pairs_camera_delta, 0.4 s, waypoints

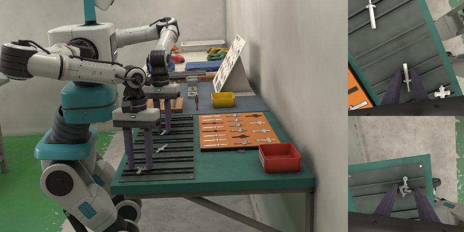R -98 142 1289, 6 97 25, -95 -3 33, 46. L -37 47 1625, 6 96 26, -94 -3 35, 24. Base. Camera 1291, -6 -96 -26

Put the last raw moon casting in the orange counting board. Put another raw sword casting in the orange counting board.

R: position x=+0 y=+2 z=+1 grip=-19 | L: position x=+0 y=+2 z=+1 rotation rx=-0.1 ry=+0.0 rz=-0.1 grip=-24 | base forward=+0 left=+0 turn_left=+0.0
